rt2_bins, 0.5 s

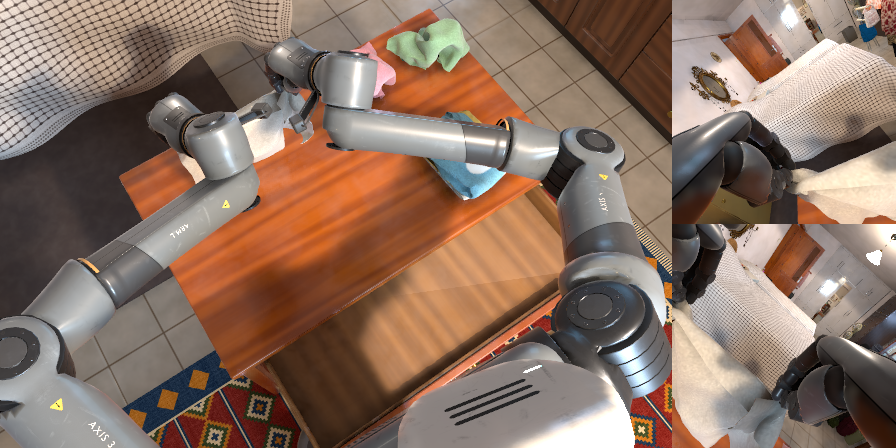R 681 -124 1029, 24 4 -97, 95 20 24, 0, tips 14 52 119, 24 52 123, 6 57 125, -13 50 121. L 685 60 1027, 23 6 -97, -92 -31 -24, 0, tips 17 -47 120, 24 -58 124, 6 -57 123, -13 -53 121. Base. Camera 143 74 1834, 32 -17 -93, -50 -87 -1

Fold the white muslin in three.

0 128 128 128 128 128 128 255 128 128 128 128 128 128 128 128 128 128 128 128 128 128 128 128 128 128 255 128 128 128 128 128 128 128 128 128 128 128 128 128 128 128
